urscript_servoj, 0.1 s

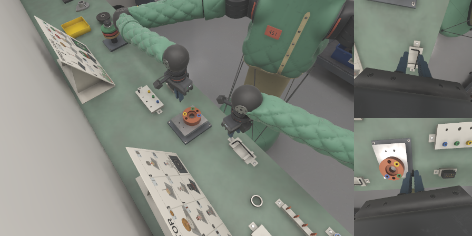R joints 73 62 -64 132 -90 103 -98, 572 -274 131, 0 0 -100, -24 -97 0, 8. L joints 83 30 -81 120 -92 98 151, 604 -15 102, 0 -1 -100, -88 48 0, 25. Torso joints 607. Base. Camera 1000 23 809, -42 -32 -85, -51 86 -7
servoj([1.2699, 1.0888, -1.1125, 2.3015, -1.5625, 1.8044, -1.7189]) # right
rq_move(236) # right
servoj([1.4552, 0.5272, -1.4055, 2.1019, -1.6119, 1.7055, 2.6295]) # left
rq_move(196) # left
set_torso([0.607])
set_base([0.000, 0.000, 0.0000])

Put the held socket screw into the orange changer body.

servoj([1.2754, 0.9894, -1.1268, 2.3078, -1.5729, 1.8231, -1.6585]) # right
rq_move(254) # right
servoj([1.4346, 0.6166, -1.4067, 2.1377, -1.6287, 1.6988, 2.5923]) # left
set_base([0.000, 0.000, 0.0006])
